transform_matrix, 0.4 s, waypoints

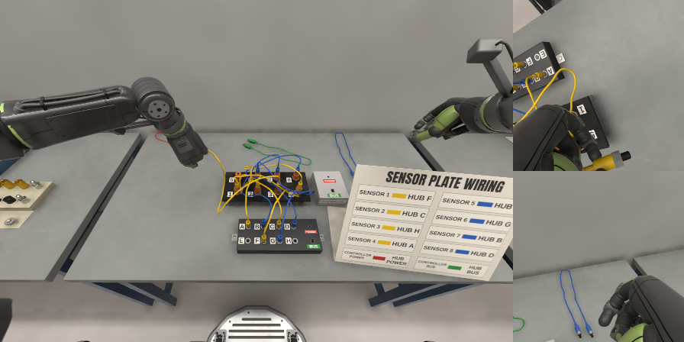R 465 -357 342, 30 36 -88, 77 -64 0, 11, tips 18 29 107, 17 66 108, 7 44 74, -10 40 66, -21 39 59. L 539 191 223, 76 7 -65, 59 34 73, 2, tips 18 -34 106, 19 -57 108, 7 -45 63, -10 -43 55, -22 -42 50. Base. Head 0 48. Camera 101 -1 620, 67 0 -74, 0 -100 0
right matrix: 0.564 0.770 0.299 0.465 0.679 -0.638 0.363 -0.357 0.470 -0.002 -0.883 0.342; gripper: 0.011; thumb: 0.018 0.029 0.107; index: 0.017 0.066 0.108; middle: 0.007 0.044 0.074; ring: -0.010 0.040 0.066; little: -0.021 0.039 0.059
left matrix: -0.274 0.594 0.756 0.539 0.936 0.344 0.069 0.191 -0.219 0.727 -0.650 0.223; gripper: 0.002; thumb: 0.018 -0.034 0.106; index: 0.019 -0.057 0.108; middle: 0.007 -0.045 0.063; ring: -0.010 -0.043 0.055; little: -0.022 -0.042 0.050
base: 0.000 0.000 0.000
head: 0.000 0.839

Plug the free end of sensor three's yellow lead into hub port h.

right matrix: 0.564 0.770 0.299 0.465 0.680 -0.638 0.362 -0.358 0.470 -0.001 -0.883 0.342; index: 0.018 0.066 0.107; ring: -0.010 0.040 0.065
left matrix: -0.274 0.595 0.756 0.540 0.936 0.345 0.068 0.190 -0.220 0.726 -0.651 0.222; gripper: 0.000; thumb: 0.018 -0.040 0.102; index: 0.020 -0.050 0.105; little: -0.022 -0.042 0.051
base: -0.088 -0.038 0.000
head: -0.001 0.837
